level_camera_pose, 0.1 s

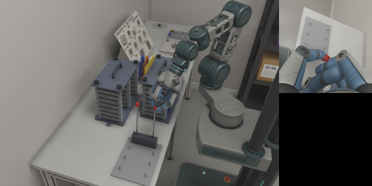R 74 706 811, -46 79 -41, -67 -1 74, 10, tips 0 -14 157, -15 0 129, 0 15 153, 23 0 97. Base. Camera 951, 0 62 79, 100 -1 0
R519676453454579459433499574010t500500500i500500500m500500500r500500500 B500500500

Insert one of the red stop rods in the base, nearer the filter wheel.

R519676453454579459433499574000t500510496i497500497m500491496r501500501
